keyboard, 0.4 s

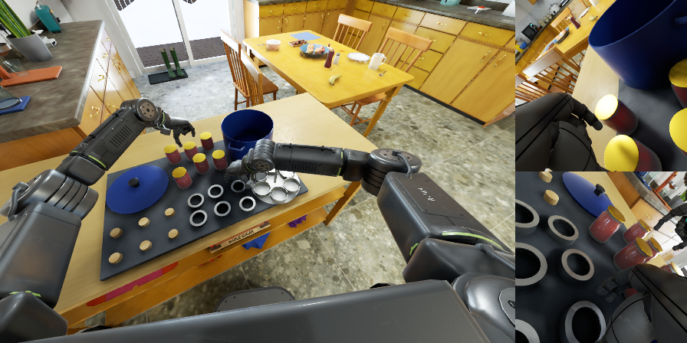R -73 532 366, 0 100 0, -91 0 41, 66, tips 13 0 105, 20 78 106, 5 79 105, -8 33 56, -18 33 50. L -277 467 528, 1 100 1, -54 1 -84, 37, tips 13 -5 105, 12 -73 106, 5 -37 62, -8 -34 55, -18 -33 50. Base. Camera 583, 0 79 62, 100 0 0

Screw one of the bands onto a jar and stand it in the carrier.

R> x1 L> a1 s1 z4 thumb 0 5 0 index 2 -6 0 middle 0 -2 12
